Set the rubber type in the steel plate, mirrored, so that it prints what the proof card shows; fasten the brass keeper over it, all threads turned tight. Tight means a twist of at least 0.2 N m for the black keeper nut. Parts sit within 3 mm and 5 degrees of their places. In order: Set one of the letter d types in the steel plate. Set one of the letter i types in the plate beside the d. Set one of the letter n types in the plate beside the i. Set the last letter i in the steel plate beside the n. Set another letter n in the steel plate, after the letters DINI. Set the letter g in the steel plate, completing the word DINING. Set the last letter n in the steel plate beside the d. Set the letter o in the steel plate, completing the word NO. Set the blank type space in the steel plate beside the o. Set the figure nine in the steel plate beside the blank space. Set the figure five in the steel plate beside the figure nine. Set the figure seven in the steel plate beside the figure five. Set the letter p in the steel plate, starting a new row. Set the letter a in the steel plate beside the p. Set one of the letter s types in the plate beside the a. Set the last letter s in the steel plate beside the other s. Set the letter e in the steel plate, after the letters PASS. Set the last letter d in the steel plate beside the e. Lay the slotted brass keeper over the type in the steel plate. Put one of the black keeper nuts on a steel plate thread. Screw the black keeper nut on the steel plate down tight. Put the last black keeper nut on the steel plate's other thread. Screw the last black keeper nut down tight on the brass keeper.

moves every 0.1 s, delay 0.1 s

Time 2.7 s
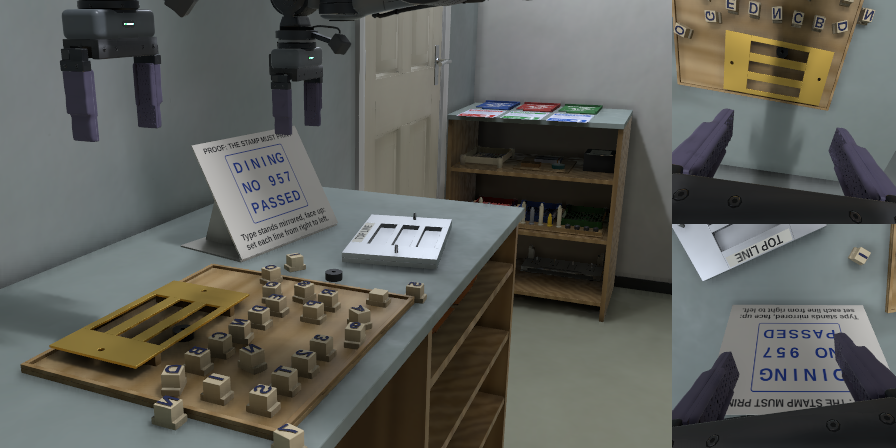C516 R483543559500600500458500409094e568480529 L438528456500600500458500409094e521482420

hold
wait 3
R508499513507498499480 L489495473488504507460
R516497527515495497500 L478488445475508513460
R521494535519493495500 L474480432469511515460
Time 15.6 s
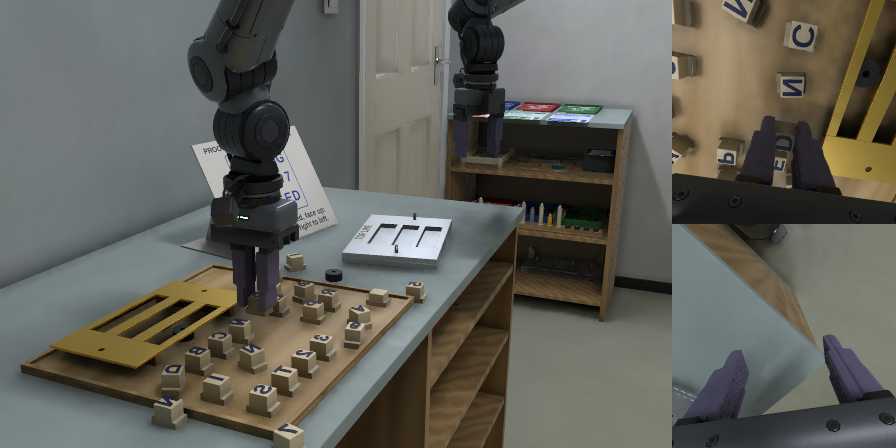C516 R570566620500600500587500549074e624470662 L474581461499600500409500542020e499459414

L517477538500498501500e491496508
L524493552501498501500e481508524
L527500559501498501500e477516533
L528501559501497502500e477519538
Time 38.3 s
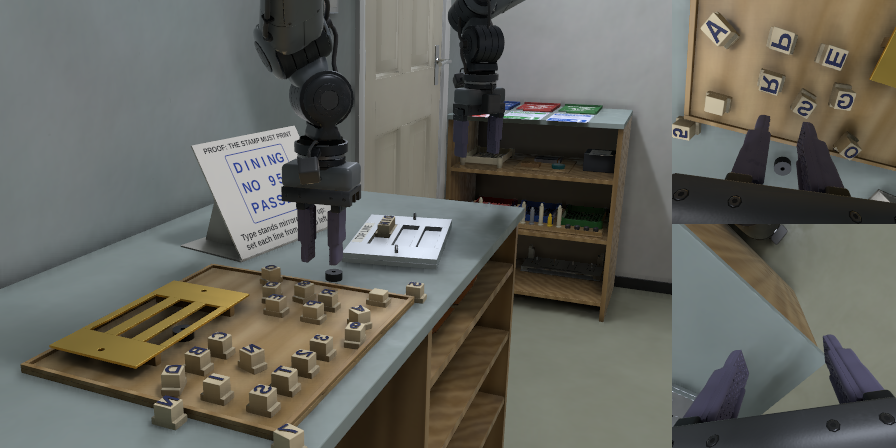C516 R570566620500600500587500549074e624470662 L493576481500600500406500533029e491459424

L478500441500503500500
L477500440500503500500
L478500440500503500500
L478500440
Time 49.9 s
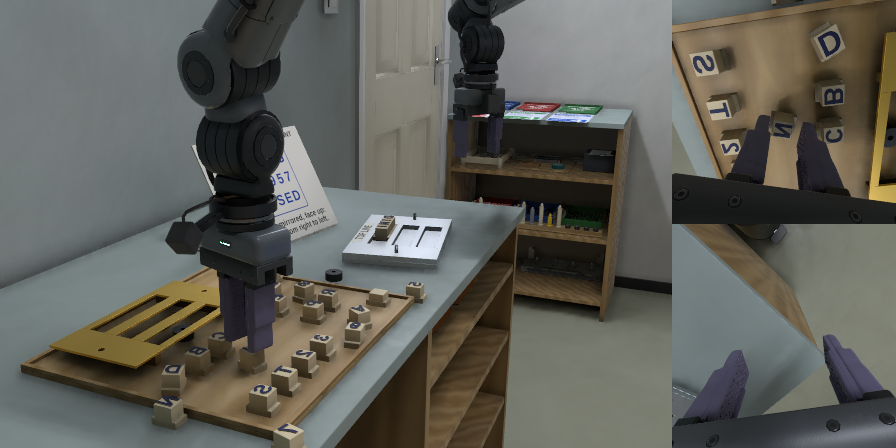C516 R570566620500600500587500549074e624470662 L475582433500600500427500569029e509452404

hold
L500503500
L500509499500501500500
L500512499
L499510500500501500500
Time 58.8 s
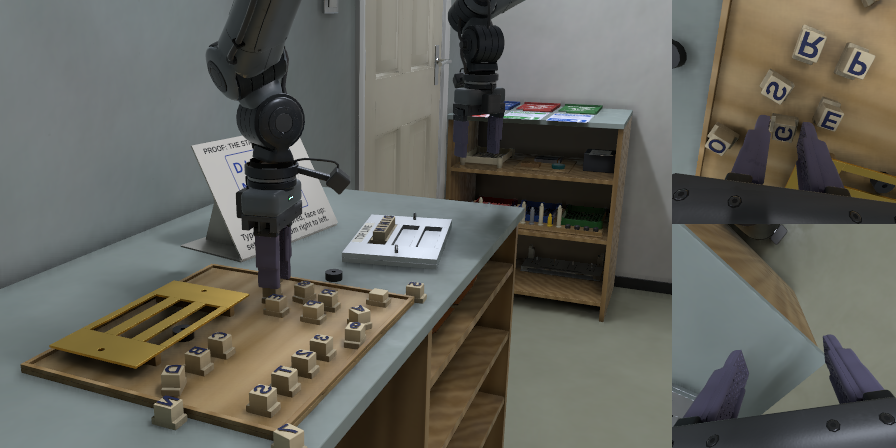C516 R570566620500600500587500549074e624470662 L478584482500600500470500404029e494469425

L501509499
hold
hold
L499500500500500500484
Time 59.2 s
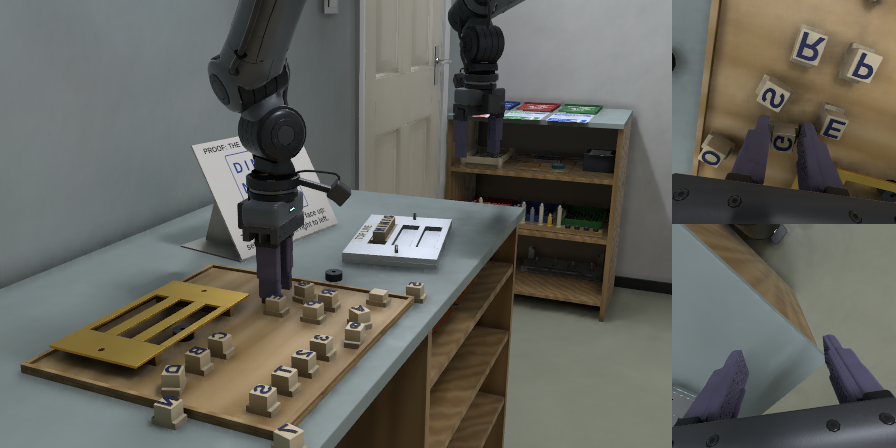C516 R570566620500600500587500549074e624470662 L478587482499600500469500405029e494470426

hold
hold
hold
hold
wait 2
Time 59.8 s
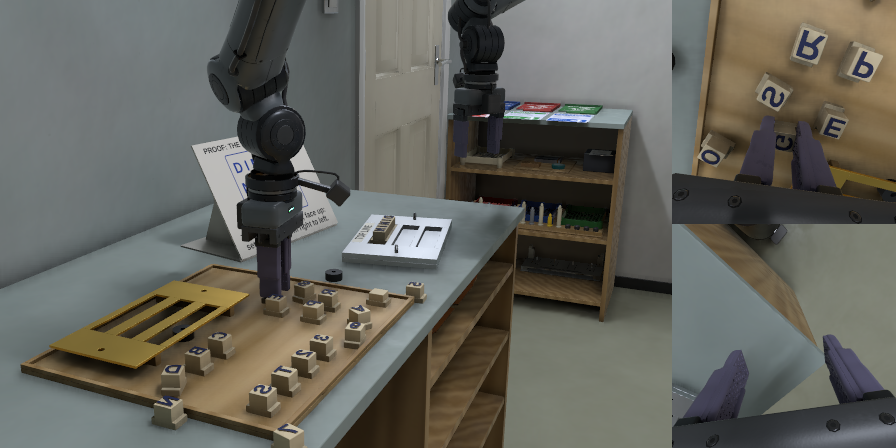C516 R570566620500600500587500549074e624470662 L478587482500600500469500405020e494470426

hold
L500491500
L501481501500501500490
L504470506499505500500
L511465514499510500500
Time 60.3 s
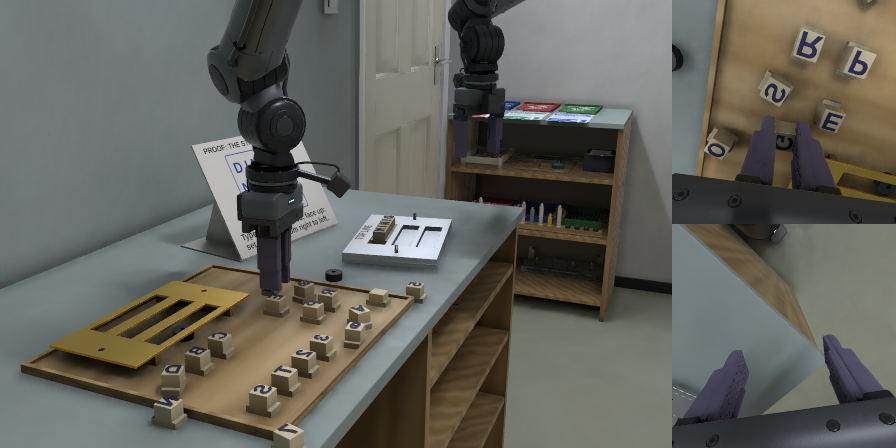C516 R570566620500600500587500549074e624469662 L478583482499600500468500405020e494468424

L520476530498521500500
L529492541497530501500e482509533
L532500546497535502500e480513542
L529500543498536502500e483512544
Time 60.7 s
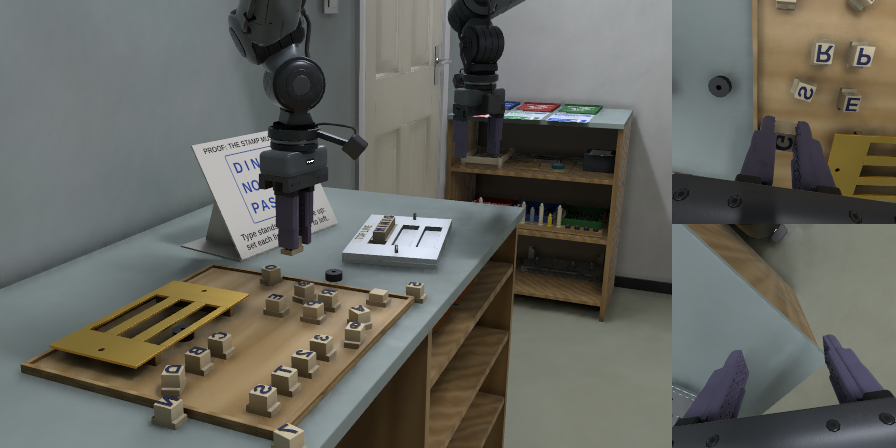C516 R570566619500600500587500549074e624470662 L486573494498600498442497419020e490468430

L527500540498536502500
L526500540498536503500
L528500541499536503500
L529500542499535503500
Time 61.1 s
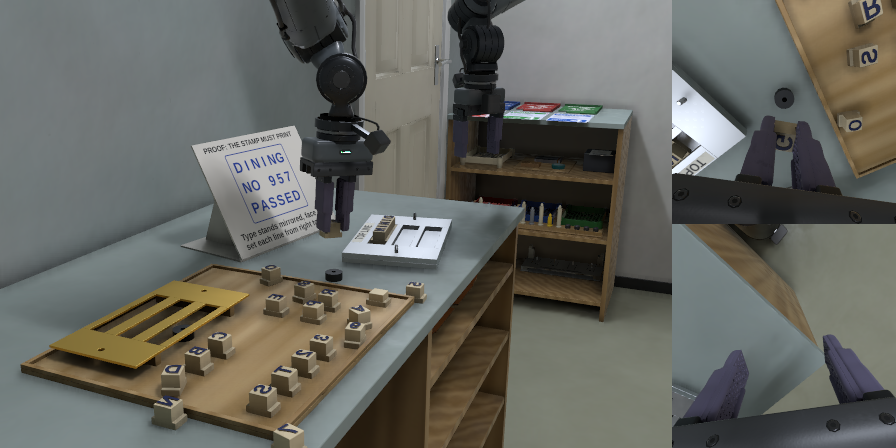C516 R570566619500600500587500549074e624470662 L499573512492600497408492462020e483473450

L530501544500534503500
L529503544500531503500e501509551
L521512532500522502500e504509539
L512522519500513501500
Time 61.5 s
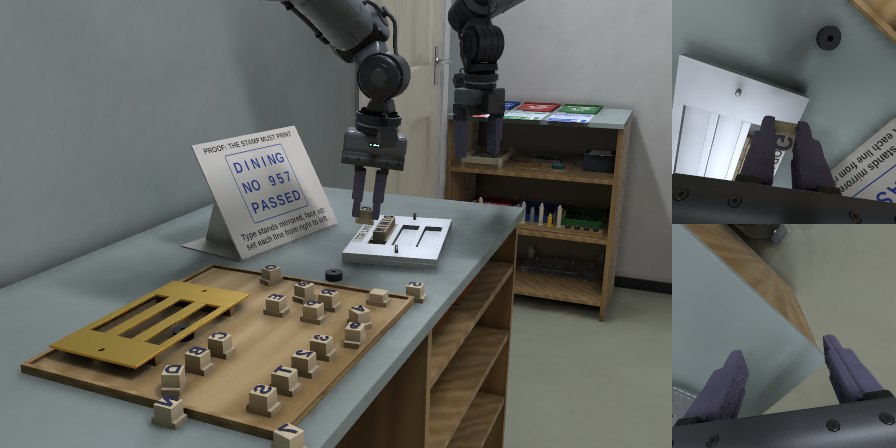C516 R570566620500600500587500549074e624470662 L511573531487599502402487512020e483478472

L506522507501506501500
L502515502
L500508499500500500500
hold
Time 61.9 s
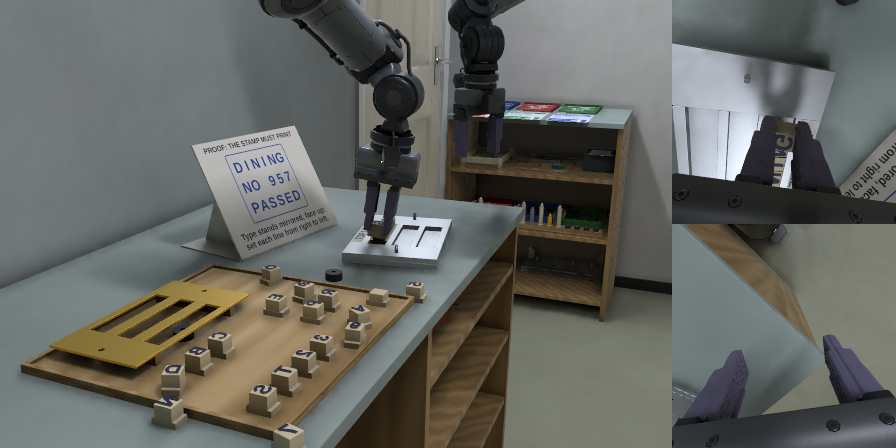C516 R570566620500600500587500549074e624470662 L515582536486599504404485524020e485483477

L499500500
hold
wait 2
L500501502
L501502503
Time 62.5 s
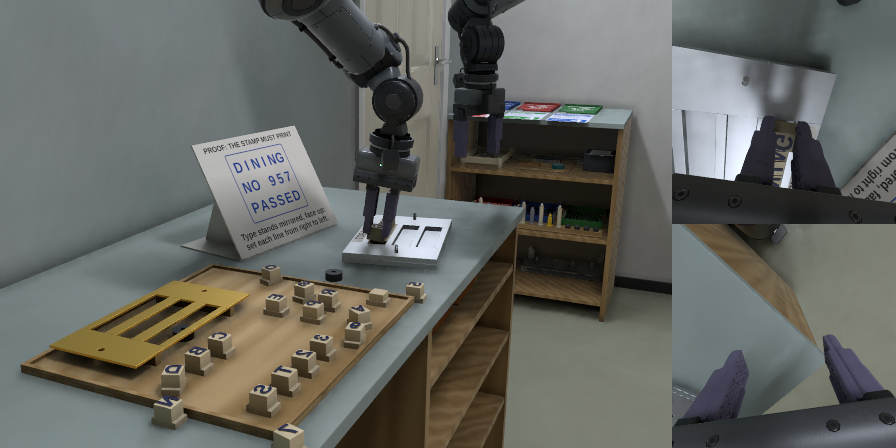C516 R570566620500600500587500549074e624470662 L515582536486599503404486524020e485483477

L501502502
L501503501
L502503500
L503502499500500499500
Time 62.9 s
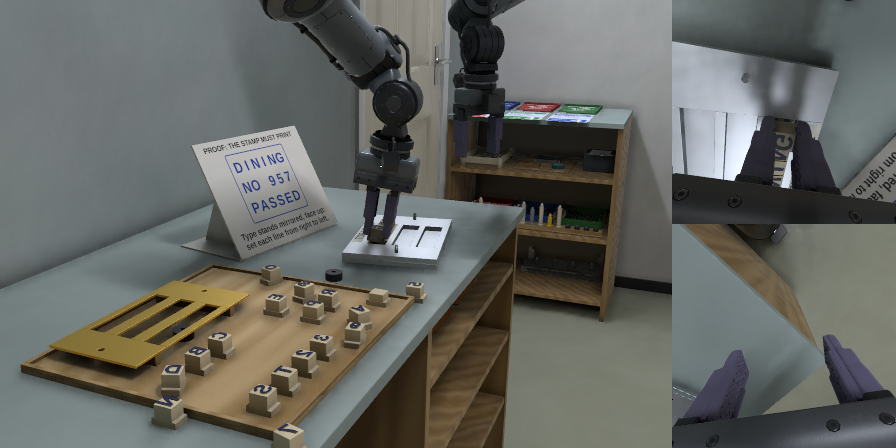C516 R570566620500600500587500549074e624470662 L515583537486599503404486524020e486484478

L502502499499500494500
L500504500497500489500
L500504500497500490500
L500503500499500494500
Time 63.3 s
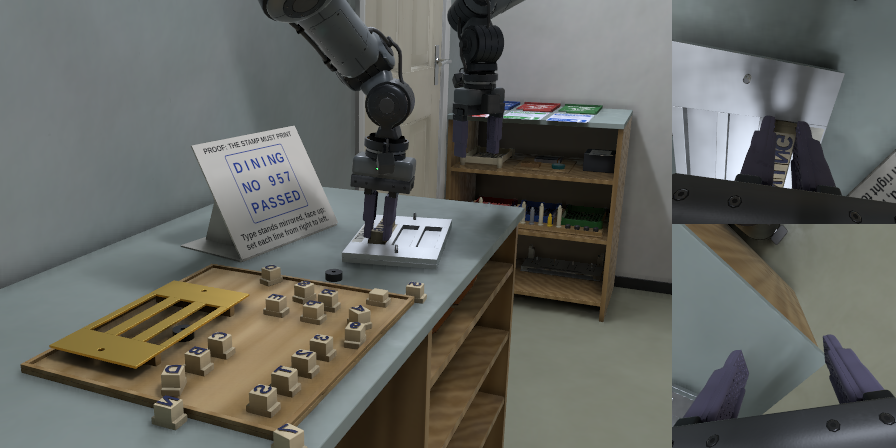C516 R570566620500600500587500549074e624470662 L515585537495600501403494524020e486484477

L499502500
hold
L500501500
hold
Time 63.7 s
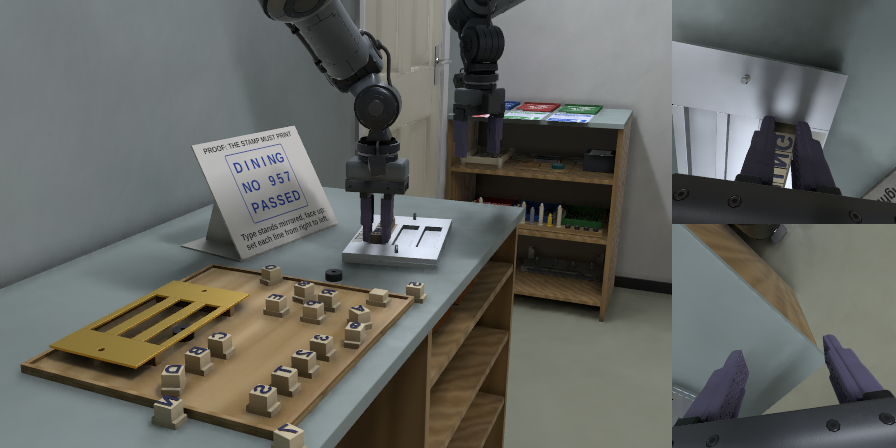C516 R570566620500600500587500549074e624470662 L515586537500600500403500524020e486484477

L500500500
hold
L500500500500500500510
L500500500500500500509
hold
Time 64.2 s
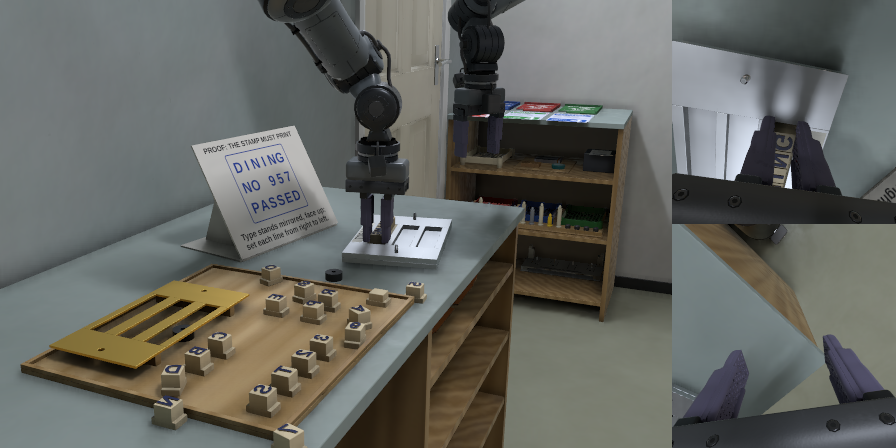C516 R570566620500600500587500549074e624470662 L515586537500600500403500524020e486484477

hold
L500498500
L500490500
L498482497
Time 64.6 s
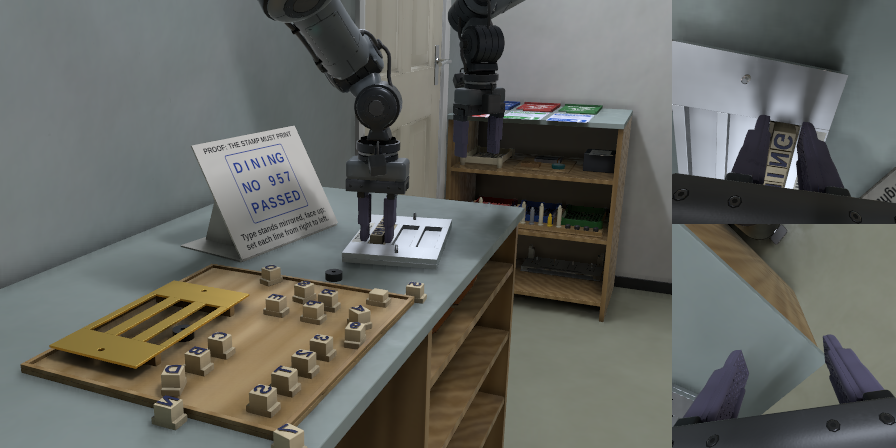C516 R570566620500600500587500549074e624470662 L515585537500600500403500524029e486484477

L491480482
L484482466500501500500e490480464
L479489451e494479450
L476496445500502500500e500481441
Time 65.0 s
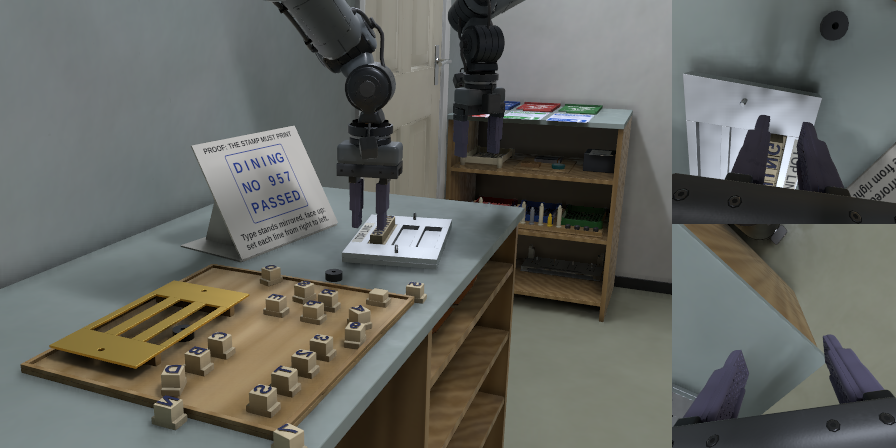C516 R570566620500600500587500549074e624470662 L510577527500600500403500525029e482478468

L476501442500503500500e506481439
L475501442500503500500
L475500442500502500500
L475500442500502500500
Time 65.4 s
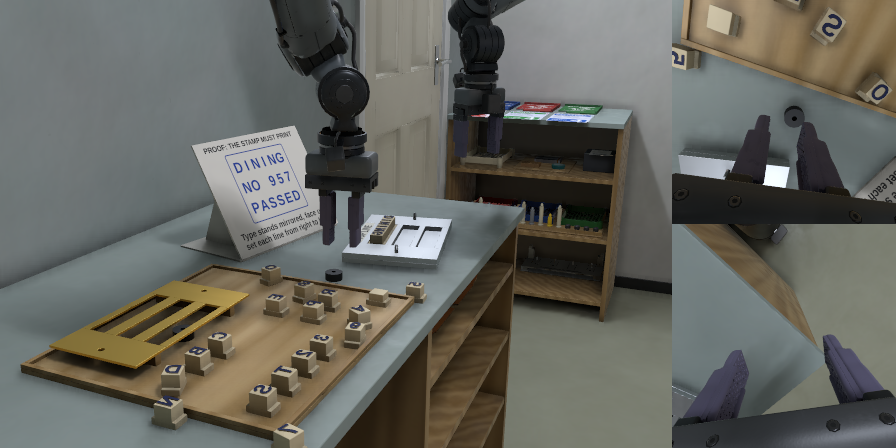C516 R570566620500600500587500549074e624469662 L499577501500600500404500529029e484469442

L475500442500503500500
L475500442500503500500
L475500443500503500500e523480464
L475500442500503500500e522482471
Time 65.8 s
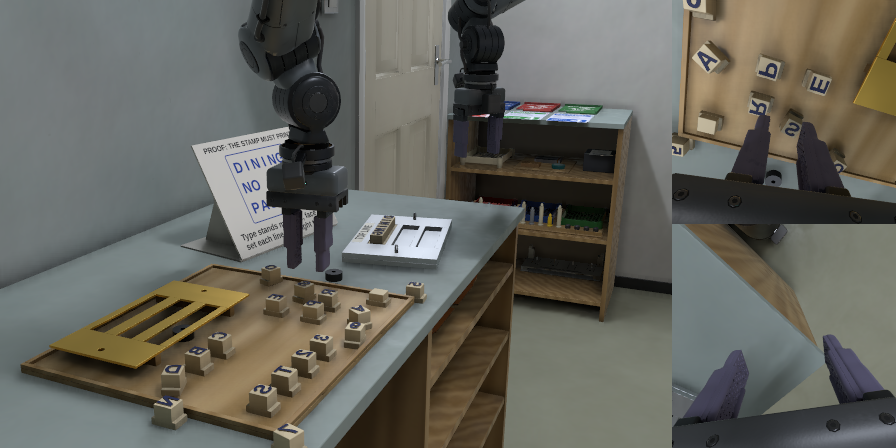C516 R570566620500600500587500549074e624469662 L488577476500600501405500533029e494461420

L474500443500503500500
L475500442500503500500
L475500442500503500500
L474500443500503500500
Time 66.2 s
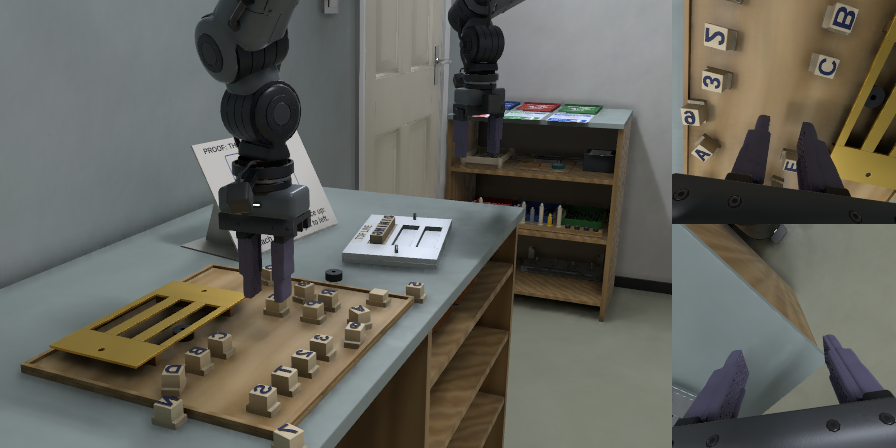C516 R570566620500600500587500549074e624470662 L477577450500600501407500537029e504454408

L475500443
L475500443499502501500
L475500443499502501500
L477501446500502500500
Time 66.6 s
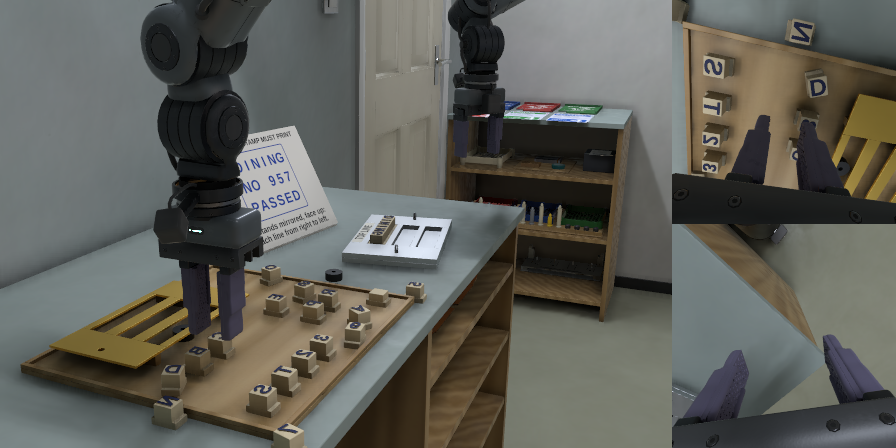C516 R570566620500600500587500549074e624470662 L466577425500600500408500540029e510451403

L481507457
L486513469500501500500
L493516484e489507510
L498514494
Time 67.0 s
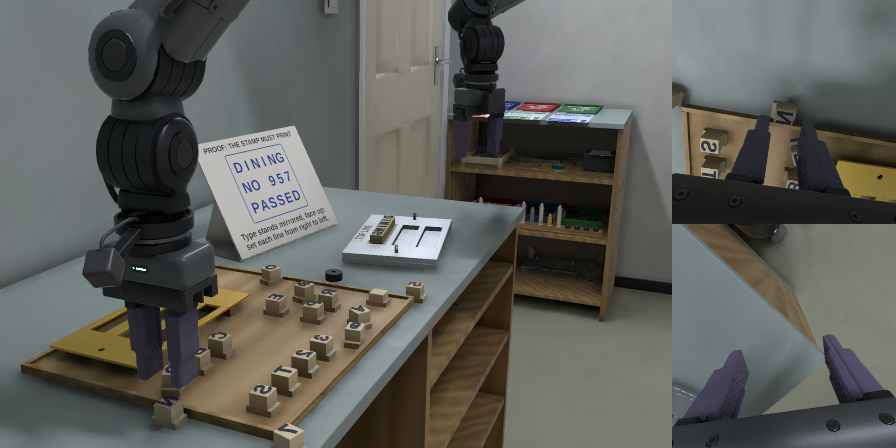C516 R570566620500600500587500549074e624470662 L458580408501600501409500542029e508454405

L499508500
hold
hold
hold
L499506500
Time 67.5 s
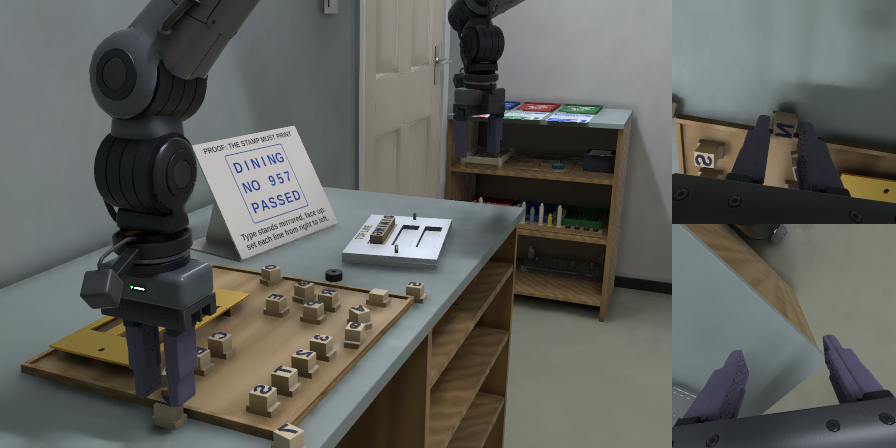C516 R570566620500600500587500549074e624470662 L458583407500600501409500542029e505455407

L499512499
L500512499
L500508499
L500504500
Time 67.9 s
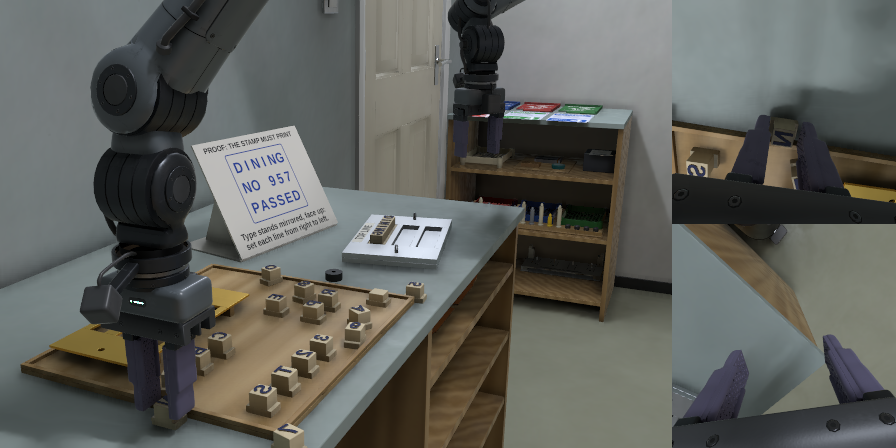C516 R570566620500600500587500549074e624470662 L458587407500600501409500542029e504458409

hold
L500500500
L500500500499500500484
hold
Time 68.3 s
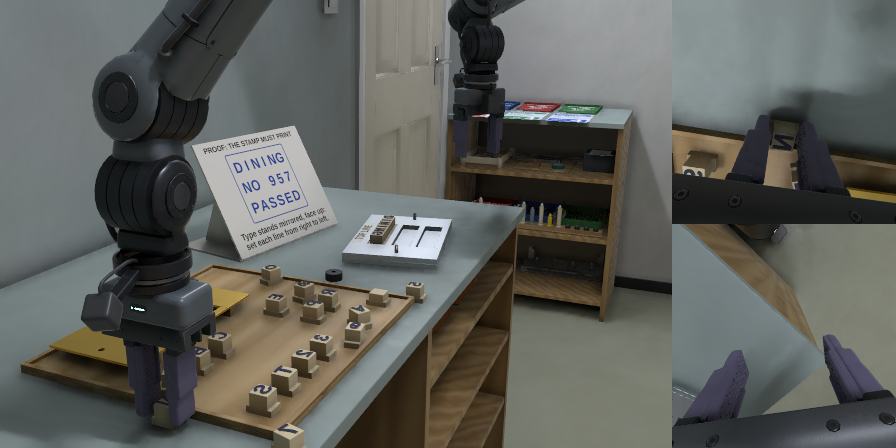C516 R570566620500600500587500549074e624470662 L458588407500600500409500542029e504458409

hold
hold
hold
hold
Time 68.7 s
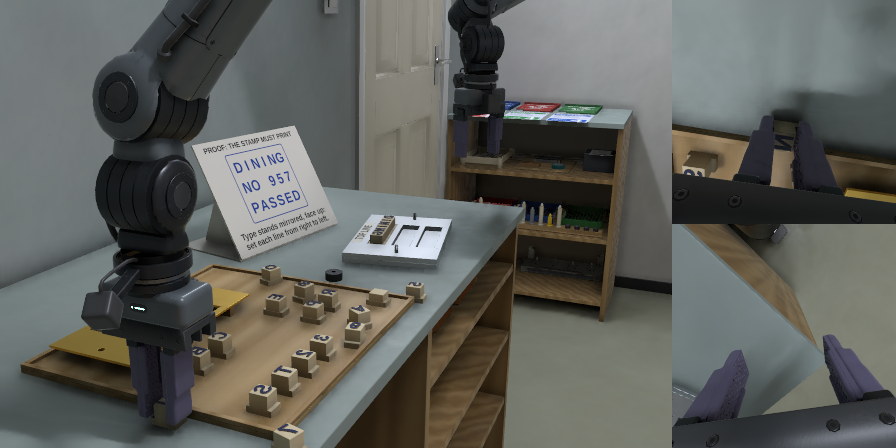C516 R570566620500600500587500549074e624470662 L458588407500600500409500542020e503458409

hold
hold
L500490500
L500478501500500500490
L503466507501499501500
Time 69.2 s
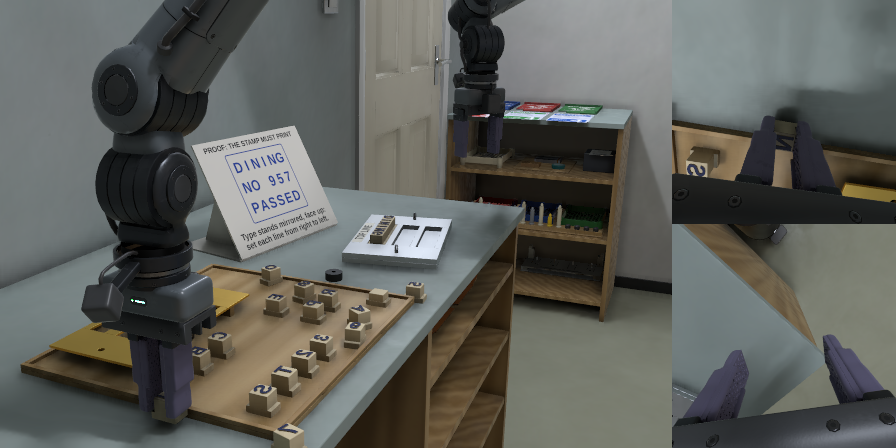C516 R570566620500600500587500549074e624470662 L458585407500600500409500542020e504457409

L509461518
L518474536500499500500
L525492552500499500500
L528500561501499501500
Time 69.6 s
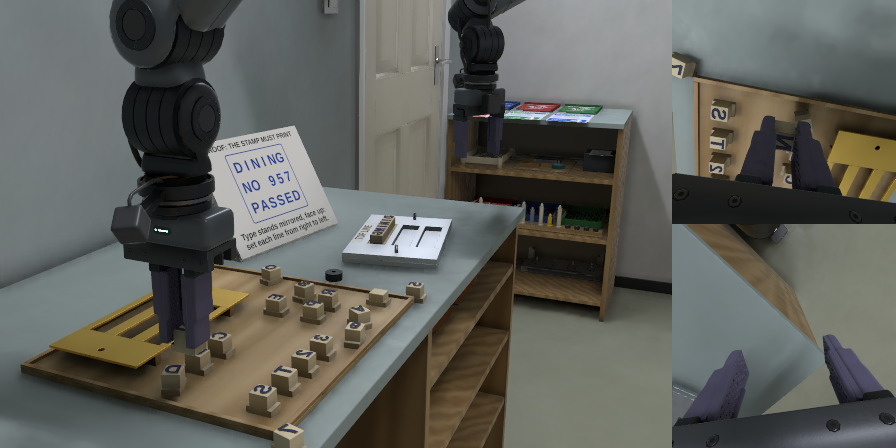C516 R570566619500600500587500549074e624470662 L463573418499600500409499541020e512449401

L529501560501498501500
L528500559501498501500
L528500560501498501500
L529500560501498501500e481507515
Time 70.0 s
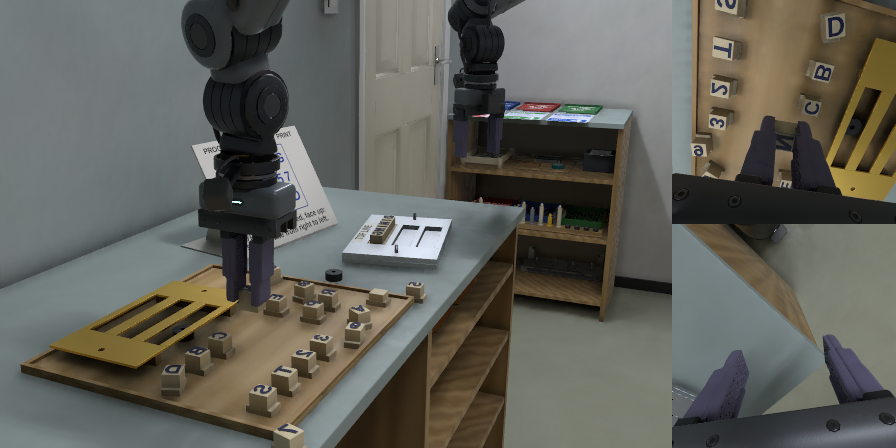C516 R570566619500600500587500549074e624470662 L476573444497600501408497538020e511450402

L528501559501498501500
L527500559501498502500
L529500558501497501500
L529500559501497501500
